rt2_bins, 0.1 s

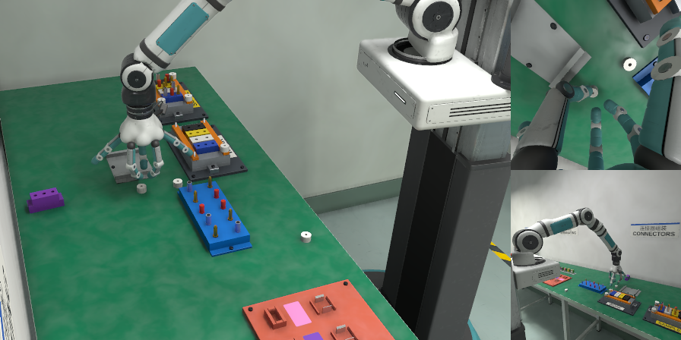R 693 -83 60, -1 0 -100, 4 100 0, 28, tips 0 -22 147, 113 -36 129, 13 17 146, -13 18 147, -113 -37 129. Base. Camera 797 1233 884, -23 -81 -53, -97 26 3

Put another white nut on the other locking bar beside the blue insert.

0 130 128 123 128 128 130 210 128 128 128 128 128 128 128 128 128 128 128 128 128 128 128 128 128 128
